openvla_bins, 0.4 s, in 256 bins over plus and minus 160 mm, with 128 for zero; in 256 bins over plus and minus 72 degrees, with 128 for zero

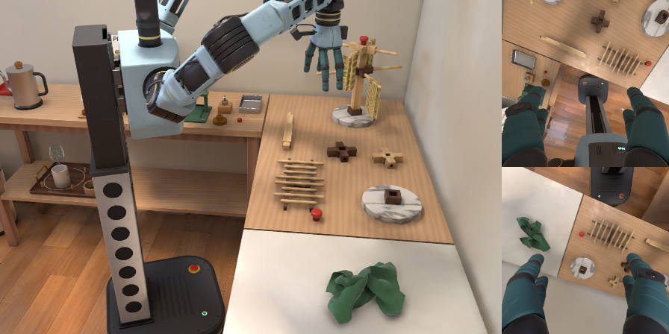R 183 -233 1223, 0 85 53, -26 -51 82, 112, tips 19 -66 131, 19 66 131, -19 66 131, -19 -66 131. L 82 -468 1525, -1 85 53, 26 51 -82, 112, tips 19 66 131, 19 -66 131, -19 -66 131, -19 66 131. Base. Camera 897, 0 -85 -53

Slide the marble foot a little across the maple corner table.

128 128 128 128 128 128 255 128 128 128 128 128 128 128 128 128 128 128 128 128 128 128 128 128 128 255 128 128 128 128 128 128 128 128 128 128 128 128 184 151 127
